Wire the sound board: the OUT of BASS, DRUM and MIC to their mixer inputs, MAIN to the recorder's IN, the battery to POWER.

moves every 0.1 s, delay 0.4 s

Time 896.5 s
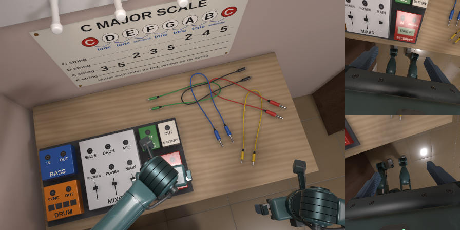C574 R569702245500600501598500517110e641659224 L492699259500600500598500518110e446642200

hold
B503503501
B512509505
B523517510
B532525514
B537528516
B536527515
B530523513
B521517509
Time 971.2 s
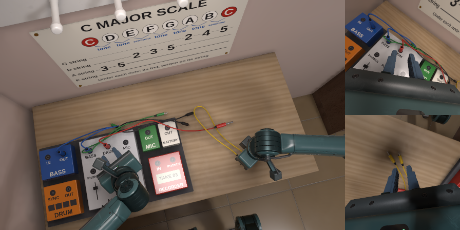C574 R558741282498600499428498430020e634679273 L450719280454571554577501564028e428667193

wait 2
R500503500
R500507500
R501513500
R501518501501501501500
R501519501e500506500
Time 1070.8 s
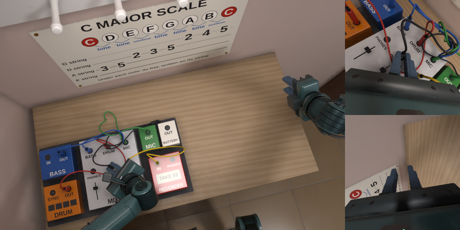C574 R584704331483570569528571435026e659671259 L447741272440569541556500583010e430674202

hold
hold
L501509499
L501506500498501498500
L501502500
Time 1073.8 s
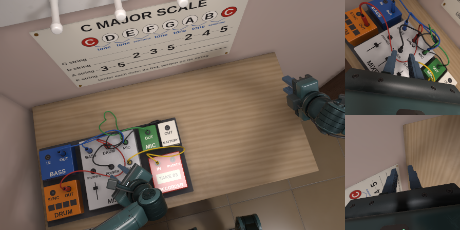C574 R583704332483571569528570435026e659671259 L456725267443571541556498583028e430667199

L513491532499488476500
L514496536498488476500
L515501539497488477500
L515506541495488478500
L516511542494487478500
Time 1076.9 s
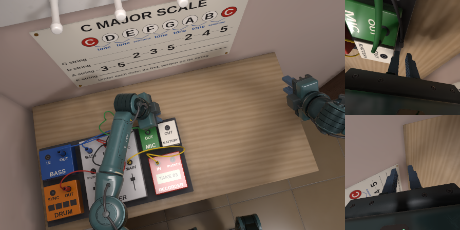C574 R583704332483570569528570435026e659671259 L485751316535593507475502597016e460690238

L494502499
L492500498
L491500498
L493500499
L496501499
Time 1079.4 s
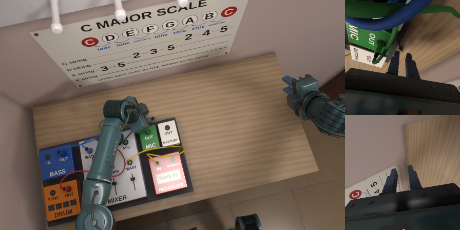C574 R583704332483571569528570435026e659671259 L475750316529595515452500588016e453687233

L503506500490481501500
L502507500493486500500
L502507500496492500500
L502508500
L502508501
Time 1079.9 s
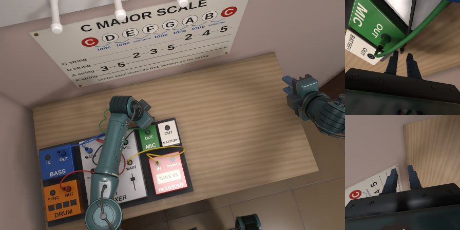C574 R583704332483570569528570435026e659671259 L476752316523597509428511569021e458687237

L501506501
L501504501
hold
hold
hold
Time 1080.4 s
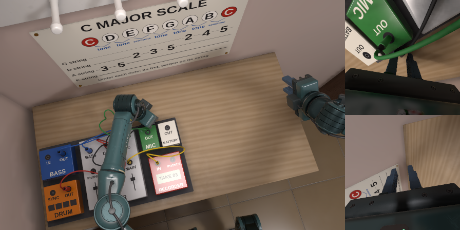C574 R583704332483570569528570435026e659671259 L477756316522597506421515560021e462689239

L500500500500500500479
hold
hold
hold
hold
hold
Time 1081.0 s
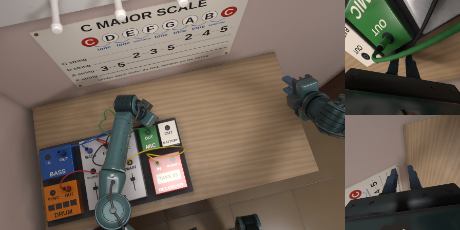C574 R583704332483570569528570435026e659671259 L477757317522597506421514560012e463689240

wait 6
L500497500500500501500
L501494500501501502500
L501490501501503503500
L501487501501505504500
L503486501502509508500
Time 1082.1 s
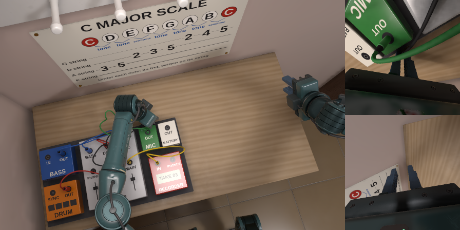C574 R583704332483570569528570435026e659671259 L477757316522597506421514560010e463689240

L504486500503513511500
L504487498503516514500
L504488498503518516500
L504489498503519517500
L505489498503519518500
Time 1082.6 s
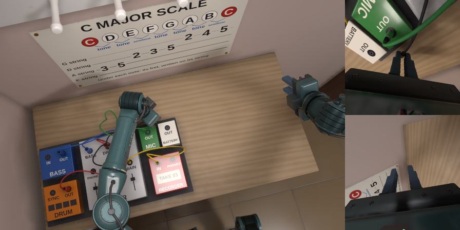C574 R583704332483571569528570435026e659671259 L478751317513599507428504569010e462685240

L505491497502518518500
L506492496500518518500
L508494495498518518500
L509496494496518519500
L510496494495517519500e520488506
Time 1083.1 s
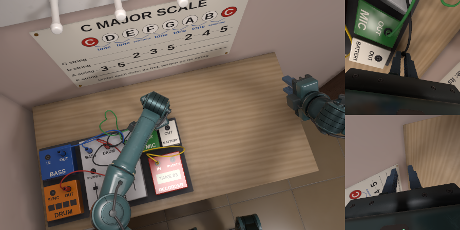C574 R583704332483571569528570435026e659671259 L481744316484598513459482589010e463676240

L510496494495517519500
L510497493495516518500
L510498493495514517500
L510500492495512515500
L510501491495510514500
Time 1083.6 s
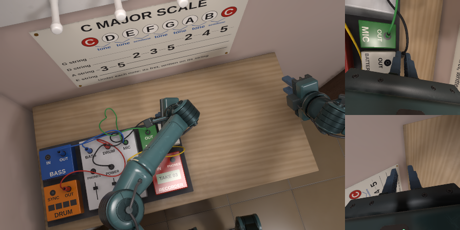C574 R583704332483571569528570435026e659671259 L485741313456588518499480598010e471670242

L509502491495508512500
L509502492496507510500
L506502494497505507500
L504501497498503504500
hold
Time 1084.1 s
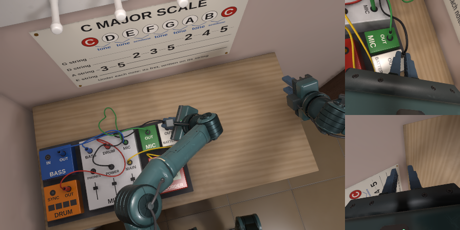C574 R583704332483570569528570435026e659671259 L491741309437574523527493596010e481667245

hold
hold
L498501500499500499500
L497502501
L497503502500500499500
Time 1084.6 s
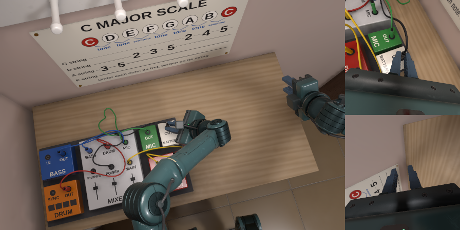C574 R583704332483570569528570435026e659671259 L493741307432569524534500594010e485667246

L498505501500500499500
L499507500
L500507500
L500507500
L500509500e498507501
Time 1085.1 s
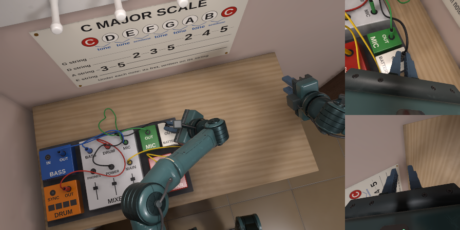C574 R583704332483570569528570435026e659671259 L492742307433570524534500594010e484667246

Le497508501
hold
hold
hold
L500506500
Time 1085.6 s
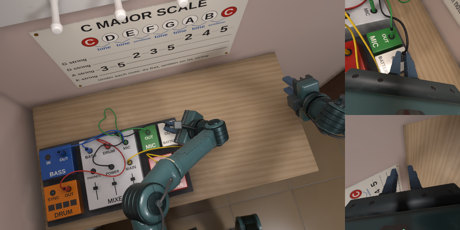C574 R583704331483570569528571435026e659671259 L492743307432569524534500594010e484669246

L500503500
L501500500
L502498500
L502500500
L501504500
L500506500
L500506500
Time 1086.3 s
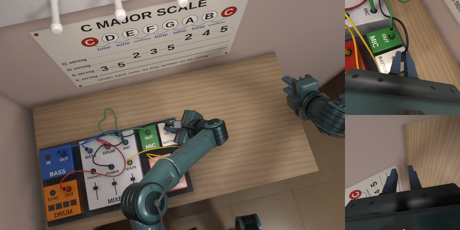C574 R583704332483571569528570435026e659671259 L493743307433570524534501594010e484669246

hold
hold
L500507500
L500508500
L500510500
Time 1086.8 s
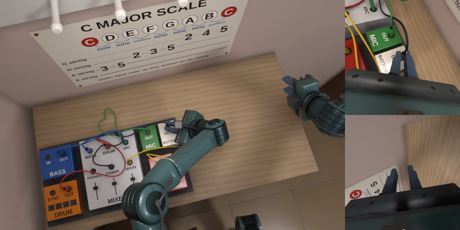C574 R583704332483570569528571435026e659671259 L493744307433570524534500594010e484670246

L499508500
L499508500
hold
hold
L499509500
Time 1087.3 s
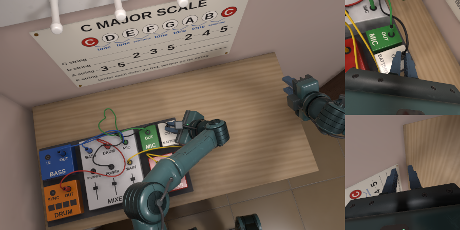C574 R583704332483570569528571435026e659671259 L493745307432570524534500594010e484670247

L500511500499500498500
L501514499498500497500
L501517499
L502517499498501496500
L503515499
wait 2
L502511499498501497500
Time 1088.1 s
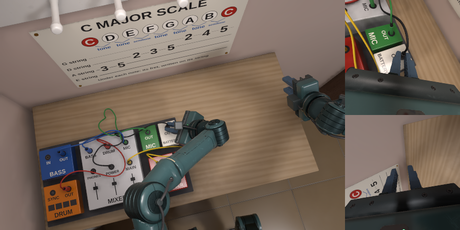C574 R583704331483570569528571435026e659671259 L493746307432570524533500594010e485671247

L502507499498501498500
L501503499498501499500
L501499499499501499500
L501498499
L501498499500500500500
hold
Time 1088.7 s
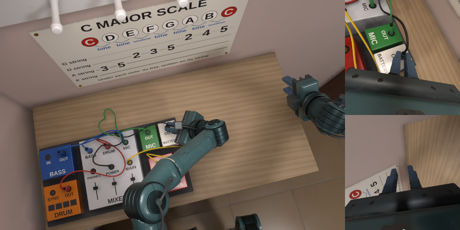C574 R583704332483570569528570435026e659671259 L493746307433570524533500594010e484671247

hold
L501498499500500500518
hold
hold
hold
hold
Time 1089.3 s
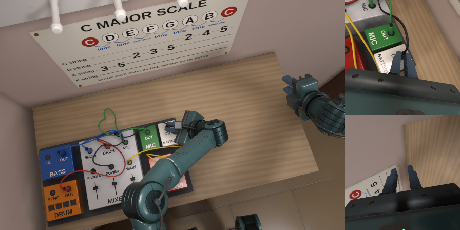C574 R583704332483571569528570435026e659671259 L493746307433571524534500594010e484670247

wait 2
L502498500
L504495499
L508490497
L511485495
L514477495
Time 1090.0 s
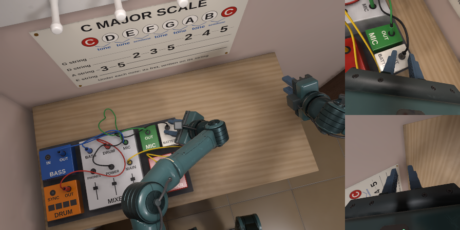C574 R583704332483570569528570435026e659671259 L493745307433571524534500594028e484670246

L516471494
L516467493
L515465490499500499500
L512467484498500497500
L510470478498500494500
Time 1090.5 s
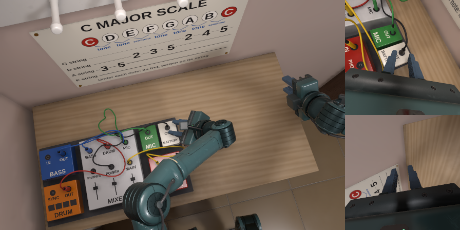C574 R583704332483571569528570435026e659671259 L498738305434571524534500594028e485666246

L509476470497499491500
L509481463496499490500
L509487460496500490500
L509491457495500489500
L509496457495499488500e477492486
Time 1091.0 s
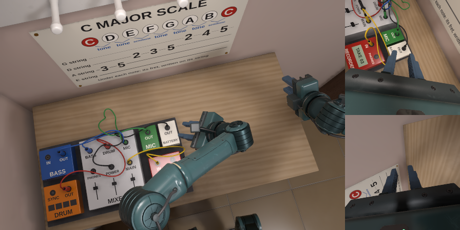C574 R583704332483570569528570435026e659671259 L506720298437574523534500594028e484655242

L509501459495499488500
L508507464496499489500
L507511472496500491500
L505511483497500493500
L503508491498499496500
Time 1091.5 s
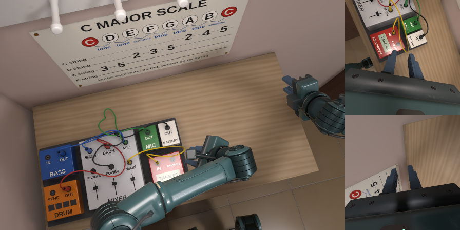C574 R583704332483570569528570435026e659671259 L511713276454587517534500594028e471648234

L501505496
L500502499499500499500
hold
L500500500500500500500
hold
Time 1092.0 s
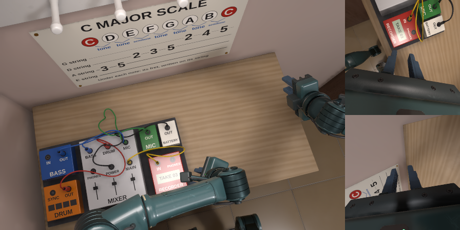C574 R583704332483571569528570435026e659671259 L515717263467594512534500594028e464650231

hold
hold
hold
hold
hold
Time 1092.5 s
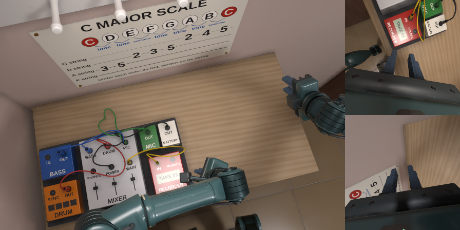C574 R583704332483570569528570435026e659671259 L515718263468594511534500594028e463650231

hold
hold
hold
hold
hold
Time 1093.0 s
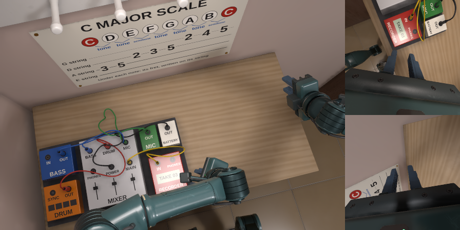C574 R583704332483570569528570435026e659671259 L515718263468594511534500594028e463650231

hold
hold
hold
hold
hold
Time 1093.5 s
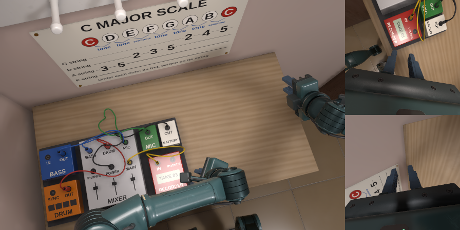C574 R583704332483570569528570435026e659671259 L515718263468594511534500594028e463650231

done
